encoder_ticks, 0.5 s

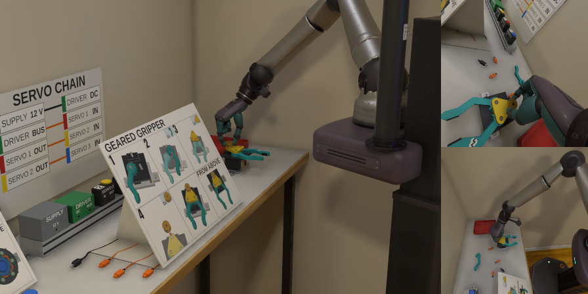R joints 32 58 34 88 14 32 -92, 586 34 86, 0 -1 -100, 40 92 -1, 9, tips 15 30 124, 15 63 125, 7 45 63, -10 42 56, -22 42 51. Torso joints 737. Base. Camera -795 1275 650, 72 -63 -30, -66 -75 -1
2411,2713,2439,3054,2207,2413,1000,9,15,30,124,15,63,125,7,45,63,-10,42,56,-22,42,51,737,0,0,2048

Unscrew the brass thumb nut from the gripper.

2332,2839,2473,2775,2013,2866,705,0,17,47,119,18,46,119,7,45,63,-10,41,57,-21,42,51,737,0,0,2048
